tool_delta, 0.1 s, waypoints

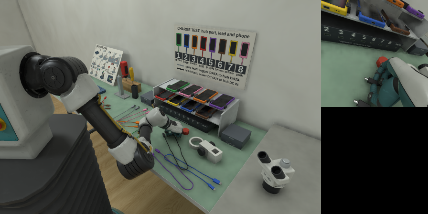R 46 696 824, -6 98 20, 96 0 29, 1, tips 18 34 107, 19 57 108, 7 43 74, -10 41 66, -21 39 60. Base. Camera 1442, -2 52 85, 100 4 0

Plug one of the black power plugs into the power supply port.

R499500501501500501499t500507495i501492494m500500498r500500498l500500498 B501500500
